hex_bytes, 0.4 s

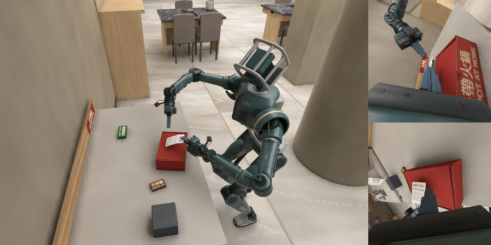R -102 873 1111, -4 79 -61, 6 61 79, 0. L -10 888 1007, -65 9 75, 14 99 -1, 0. Base. Camera 1810, 0 61 80, 100 1 0

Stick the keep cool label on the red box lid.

7FC73C8CE800800800FFF7EC8B182F80E8257F6FF9800800800
